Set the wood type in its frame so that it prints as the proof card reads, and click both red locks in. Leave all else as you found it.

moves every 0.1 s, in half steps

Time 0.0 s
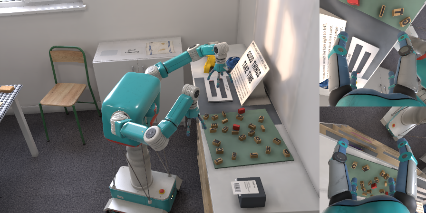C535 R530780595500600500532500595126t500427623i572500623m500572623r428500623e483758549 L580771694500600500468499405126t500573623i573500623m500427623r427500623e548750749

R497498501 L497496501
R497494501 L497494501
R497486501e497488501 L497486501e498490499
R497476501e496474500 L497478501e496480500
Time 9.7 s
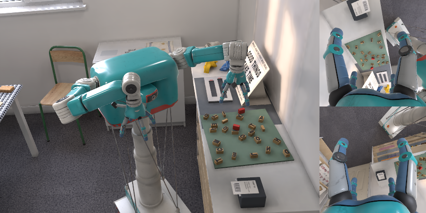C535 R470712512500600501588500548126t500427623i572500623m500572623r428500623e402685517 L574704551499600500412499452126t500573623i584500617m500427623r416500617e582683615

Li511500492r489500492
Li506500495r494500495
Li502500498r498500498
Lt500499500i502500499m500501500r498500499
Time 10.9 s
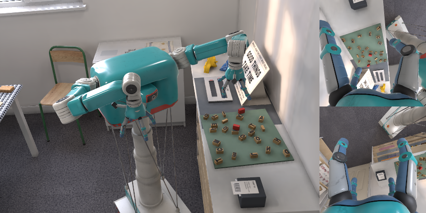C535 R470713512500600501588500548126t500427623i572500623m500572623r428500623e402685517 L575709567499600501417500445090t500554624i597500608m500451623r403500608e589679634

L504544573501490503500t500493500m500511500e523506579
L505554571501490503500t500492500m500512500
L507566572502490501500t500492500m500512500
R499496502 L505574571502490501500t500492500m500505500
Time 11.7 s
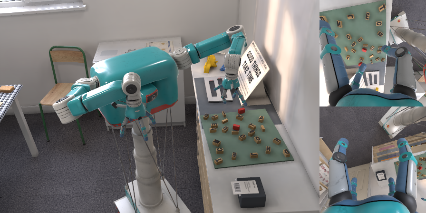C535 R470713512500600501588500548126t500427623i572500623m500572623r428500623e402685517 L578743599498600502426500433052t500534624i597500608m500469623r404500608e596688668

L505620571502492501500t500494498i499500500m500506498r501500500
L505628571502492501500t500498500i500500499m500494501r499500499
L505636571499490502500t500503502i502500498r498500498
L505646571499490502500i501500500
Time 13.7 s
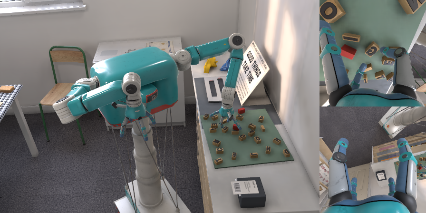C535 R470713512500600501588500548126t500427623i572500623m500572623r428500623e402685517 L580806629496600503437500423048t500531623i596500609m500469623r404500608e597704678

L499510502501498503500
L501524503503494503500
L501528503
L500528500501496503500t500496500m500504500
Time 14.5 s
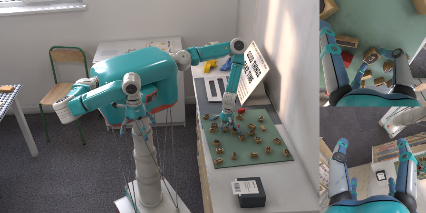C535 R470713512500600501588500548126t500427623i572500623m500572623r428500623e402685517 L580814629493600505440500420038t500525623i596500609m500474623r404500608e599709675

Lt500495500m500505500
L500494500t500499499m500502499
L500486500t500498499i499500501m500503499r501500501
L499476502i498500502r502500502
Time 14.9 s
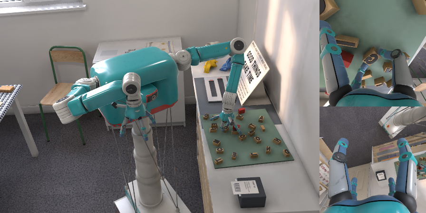C535 R470713512500600501588500548126t500427623i572500623m500572623r428500623e402685517 L580813629493600505440500420036t500524623i596500609m500475623r404500608e598709675

L499464502t500496499i497500502m500505499
L499460502r503500503
L500466500
L500476500i497500502r504500503
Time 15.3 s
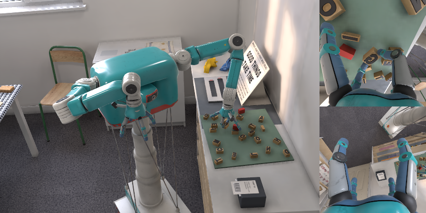C535 R470713512500600501588500548126t500427623i572500623m500572623r428500623e402685517 L580806629493600505440500420035t500523623i593500611m500475624r406500611e597704678

hold
hold
L499496502
hold
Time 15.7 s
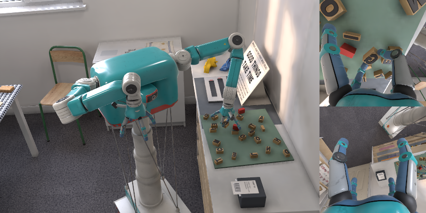C535 R470713512500600501588500548126t500427623i572500623m500572623r428500623e402685517 L580805629493600505440500420035t500523623i590500613m500475624r410500613e597704679

hold
hold
Le498514510
Le497522518
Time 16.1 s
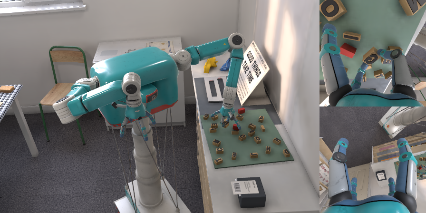C535 R470713512500600501588500548126t500427623i572500623m500572623r428500623e402685517 L580805629493600505439500420035t500523623i590500613m500475624r410500613e597705680

Le497520518
Le497518518
Le497520518
Le496524516
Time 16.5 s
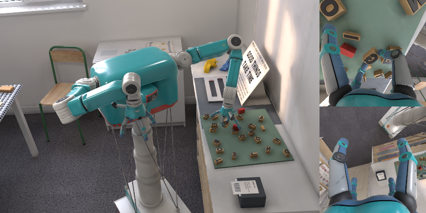C535 R470713512500600501588500548126t500427623i572500623m500572623r428500623e402685517 L580805629493600505439500420035t500523623i590500613m500475624r410500613e596709684

Le496522516
Le496522516
Le495524517
Re500500500 Le492530520
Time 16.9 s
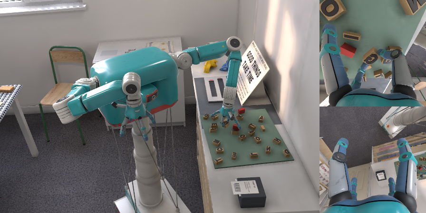C535 R470713512500600501588500548126t500427623i572500623m500572623r428500623e402685517 L580805629493600505439500421035t500523623i590500613m500475624r410500613e595714687

Le492534520
Le490538520
Le487544525
L500498500499498497500e484550528
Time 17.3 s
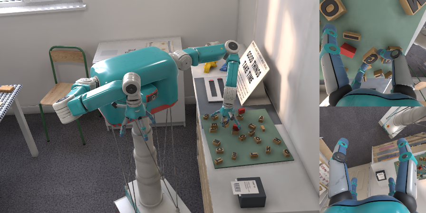C535 R470713512500600501588500548126t500427623i572500623m500572623r428500623e402685517 L580805629493600505439500421035t500523623i590500613m500475624r410500613e593723692

Le481556525
L501496503e477560525
Le472568521
Le467576517
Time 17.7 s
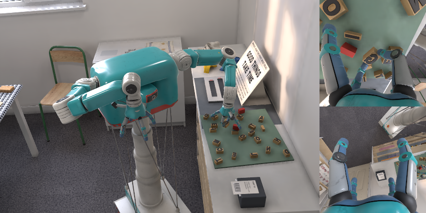C535 R470713512500600501588500548126t500427623i572500623m500572623r428500623e402685517 L580805629494600504439500420035t500523623i590500613m500475624r410500613e588736698

Le463580511
Le461578505
Le457578499
L499496502e453578493
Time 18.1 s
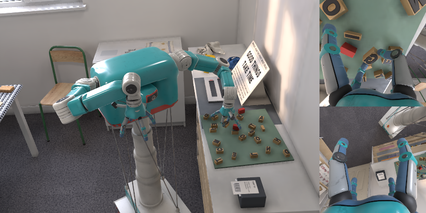C535 R470713512500600501588500548126t500427623i572500623m500572623r428500623e402685517 L580805629494600504439499421035t500523623i590500613m500475624r410500613e579753699

Le450576486
Le449572481
Le455560477
L499498502
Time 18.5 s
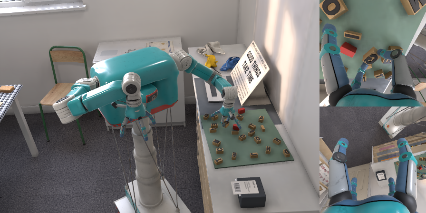C535 R470713512500600501588500548126t500427623i572500623m500572623r428500623e402685517 L580805629494600504439499421035t500523623i590500613m500475624r410500613e568769696

hold
hold
L500496500500498500500
hold
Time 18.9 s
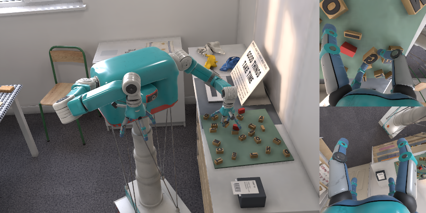C535 R470713512500600501588500548126t500427623i572500623m500572623r428500623e402685517 L580805629494600504439500420035t500523623i590500613m500475624r410500613e567769696

L502492505500496500500
L506482518500488500500e506482518
L512476538499474502500e508460542
L520480562497456503500e496446572
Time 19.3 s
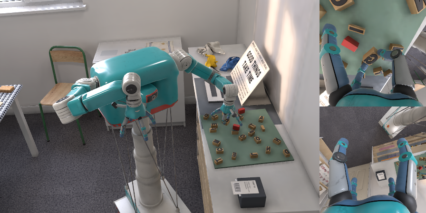C535 R470713512500600501588500548126t500427623i572500623m500572623r428500623e402685517 L582802633493600503448499415035t500523623i590500613m500475624r410500613e568765700

L524486584495438502500e465458585
L523492601495424502500e430480586
L519496610494418500500e405496577
L517496615494418498500e394500567
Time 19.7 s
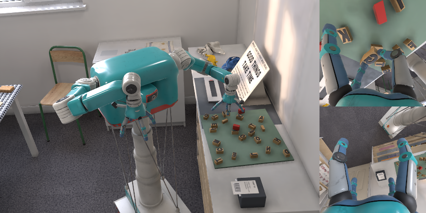C535 R470713512500600501588500548126t500427623i572500623m500572623r428500623e402685517 L587801653492600494500494400035t500523623i590500613m500475624r410500613e555759718

L513496616494418498500e393500553
L508496616494416498500e394500541
L506498615495416496500e397500529
L504498614495418496500e406502517
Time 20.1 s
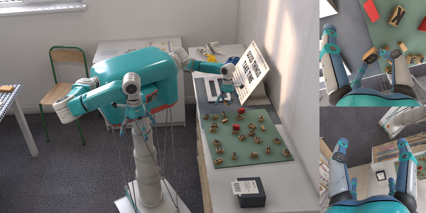C535 R470713512500600501588500548126t500427623i572500623m500572623r428500623e402685517 L590801678500599486559489420035t500523623i590500613m500475624r410500613e531759728

L503496614496418494500e414504508
L503496614498418495500e426504500
L503500607498422495500
L506506596500428494500
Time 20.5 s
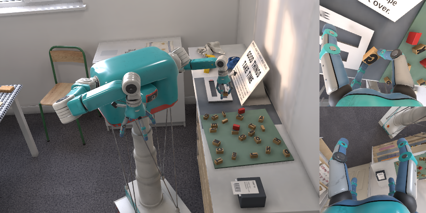C535 R470712513500600501588500548126t500427623i572500623m500572623r428500623e402685517 L591801703512598487594484470035t500523623i590500613m500475624r410500613e515760728

L505508576500444494500
L505508550502464496500
L502506527501480498500
L501502509500492500500
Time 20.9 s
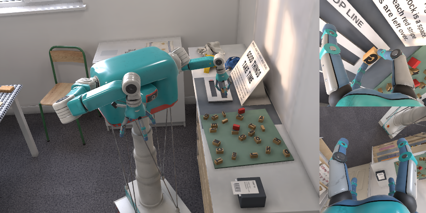C535 R470713513500600501588500548126t500427623i572500623m500572623r428500623e402685517 L592803715518598492598482501035t500523623i590500613m500475624r410500613e511762727

L499498502500498500500
hold
hold
hold
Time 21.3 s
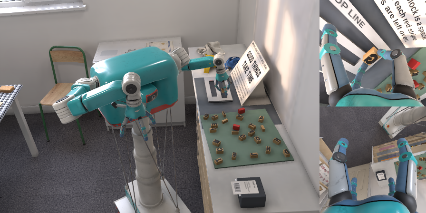C535 R470713513500600501588500548126t500427623i572500623m500572623r428500623e402685517 L592803715518598492598482502035t500523623i590500613m500475624r410500613e511762727

L502508496
L503520493500502500500
L501524492500504500500
L500522494
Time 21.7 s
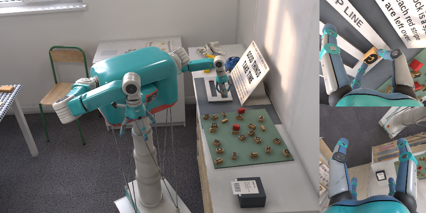C535 R470713512500600501588500548126t500427623i572500623m500572623r428500623e402685517 L593807714518598492598482500035t500523623i590500613m500475624r410500613e511763726

L502520496
L500514500
L497508501
L496504500
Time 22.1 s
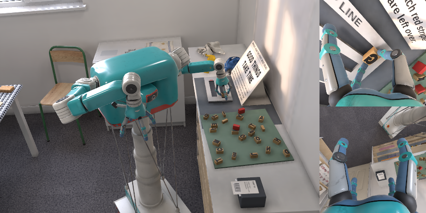C535 R470713513500600501588500548126t500427623i572500623m500572623r428500623e402685517 L593811714518598492598482500035t500523623i590500613m500475624r410500613e510764725

L494502500499500502500
L494500500500500504500
L500500500500500515500
L506504500500500526500e551498508
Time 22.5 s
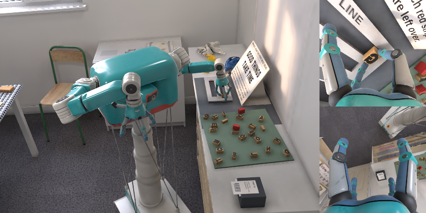C535 R470713512500600501588500548126t500427623i572500623m500572623r428500623e402685517 L592812713513599492599487500035t500524624i590500613m500476623r410500613e513764725

L509506499499500523500
L508504497500500515500
L503500493501500507500
L499498491
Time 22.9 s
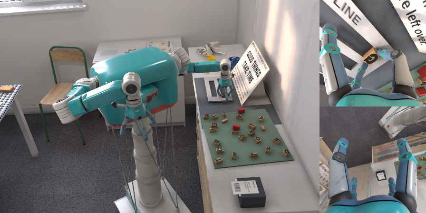C535 R470713513500600501588500548126t500427623i572500623m500572623r428500623e402685517 L593813713500600492600500500035t500524624i590500613m500476624r410500613e520764726

L500502494
L501504498
L500502500
hold
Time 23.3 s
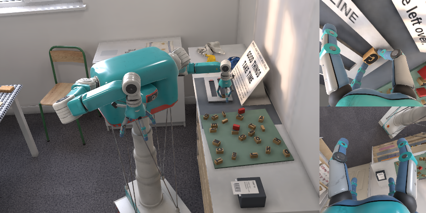C535 R470713512500600501588500548126t500427623i572500623m500572623r428500623e402685517 L593814712500600492600500500035t500524624i590500613m500476624r410500613e521765725

hold
hold
hold
L500500500
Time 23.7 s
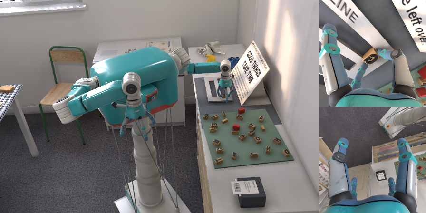C535 R470713512500600501588500548126t500427623i572500623m500572623r428500623e402685517 L593814712500600492600500500035t500524624i590500613m500476624r410500613e521765725

hold
hold
L500498500t500498499m500503499
L500496500t500499500m500501500
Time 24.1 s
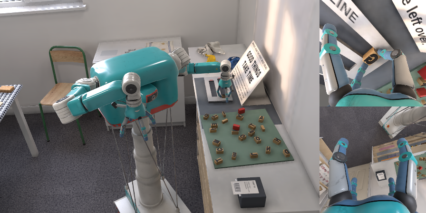C535 R470713512500600501588500548126t500427623i572500623m500572623r428500623e402685517 L593814712500600492600500500035t500524623i590500613m500476623r410500613e521765725

Lt500501500m500499500
L499492502t500502500m500498500
L499478502t500504500m500497500
L501464498t500505500m500496500
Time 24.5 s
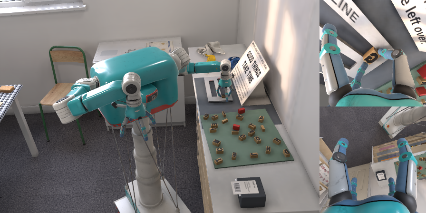C535 R470713512500600501588500548126t500427623i572500623m500572623r428500623e402685517 L593813712500600492600500500039t500526624i590500613m500474624r410500613e521764726

L502456486500498500500t500505500i503500498m500495500r497500498
L502450468500494500500i504500497r496500497
L506458440500490500500i505500497r495500496e524498499
L509472411500486500500e539488505
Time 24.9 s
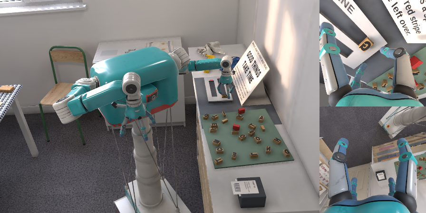C535 R470713513500600501588500548126t500427623i572500623m500572623r428500623e402685517 L594803704501600492600500504048t500531624i594500610m500469624r406500611e524762727

L513484386500482500500i502500498e554484505
L512494373500480500500e570490494
L512498366500478500500i502500498r499500499e583494483
L510498366500478500500i502500498e593492474
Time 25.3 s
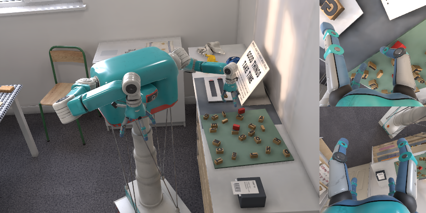C535 R470713513500600501588500548126t500427623i572500623m500572623r428500623e402685517 L596802677502600494598500519049t500531624i593500611m500469624r404500609e539760726

L510498366498478499500i502500498e602490462
L510498368497476501500i502500498e601500445
L510496368499476502500i502500498e602502427
L512496366500478500500i502500498e601498414
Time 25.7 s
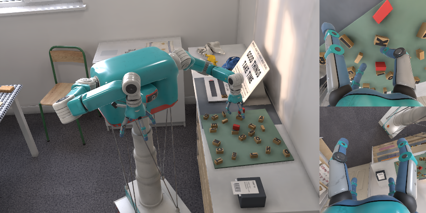C535 R470713513500600501588500548126t500427623i572500623m500572623r428500623e402685517 L598802648502600495594500535049t500531624i592500612m500469624r404500608e561759714

L511498368500478500500e588504402
L509498369499478502500i504500496e576508395
L508506382499480502500e559506399
L507514399500484500500
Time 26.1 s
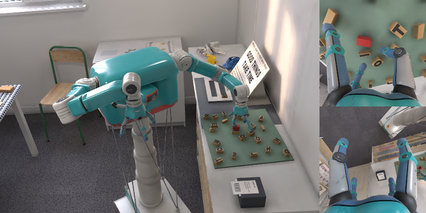C535 R470713512500600501588500548126t500427623i572500623m500572623r428500623e402685517 L600803620502600496587500550049t500531624i592500612m500469624r404500608e579760691

L505516431498490499500
L502516458498494499500
L499508482
L500500496
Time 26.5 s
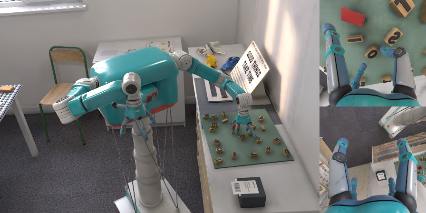C535 R470713512500600501588500548126t500427623i572500623m500572623r428500623e402685517 L601807609503600496584499555049t500531624i592500612m500469624r404500608e580763681

hold
hold
hold
hold
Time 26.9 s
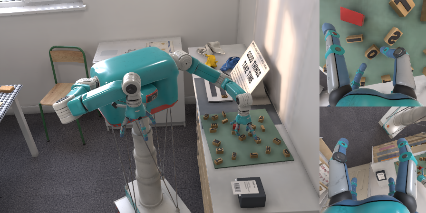C535 R470713512500600501588500548126t500427623i572500623m500572623r428500623e402685517 L601807609503600496584500555049t500531624i592500612m500469624r404500608e580763681

L497508497
L494520493500502500500
L494526493
L498524495498502499500t500494500m500505500
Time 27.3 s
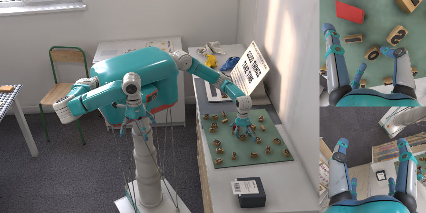C535 R470713512500600501588500548126t500427623i572500623m500572623r428500623e402685517 L601811608503600496584500554049t500531624i592500612m500469624r404500608e579765680

L499518497m500506500
L497510501t500494500m500506500
Lt500494499m500506499
L499498502t500494500m500506500
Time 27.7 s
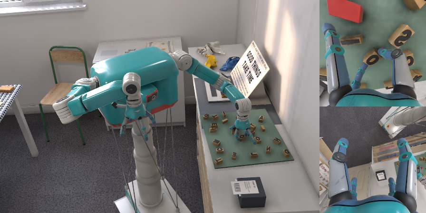C535 R470713512500600501588500548126t500427623i572500623m500572623r428500623e402685517 L600814607503600495584500554036t500524624i592500612m500475624r404500608e578766680

Lt500498499m500502499
Lt500498499i503500497m500505498r502500502
L499488502i502500498r503500503
L499476502t500497499i501500499r504500503
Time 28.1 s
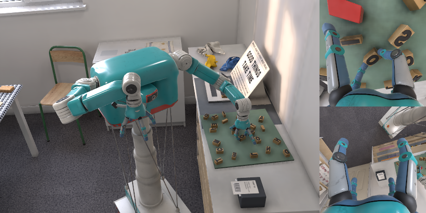C535 R470713512500600501588500548126t500427623i572500623m500572623r428500623e402685517 L600814607503600495584500554035t500524624i592500613m500476623r405500609e579766680

L500464500m500504499r504500503
L500458500
L500466500r502500502
L499476502
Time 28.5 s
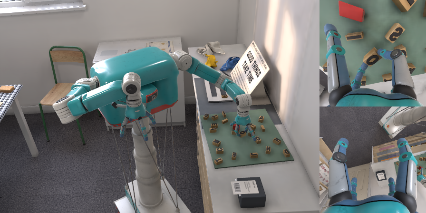C535 R470713512500600501588500548126t500427623i572500623m500572623r428500623e402685517 L601807607503600495584500554035t500524624i590500614m500475623r409500612e581763680

L499486502
hold
L500496500r499500499
hold
L498496504
